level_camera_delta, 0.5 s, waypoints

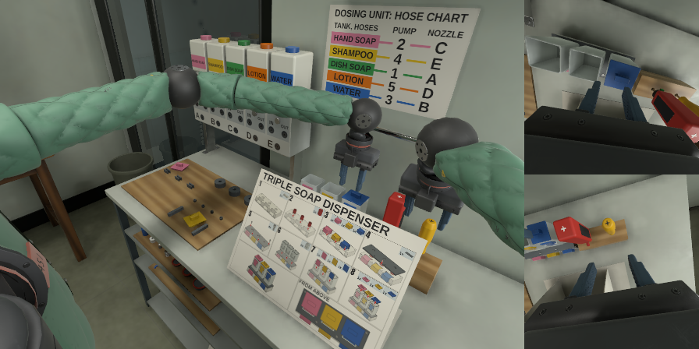R 349 410 500, 22 94 25, 73 1 -68, 57. L 258 477 732, 0 100 0, 76 0 -65, 40. Base. Camera 669, 0 52 85, 100 0 0

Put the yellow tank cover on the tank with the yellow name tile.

R499499501 L359487515500457499503 B500500500
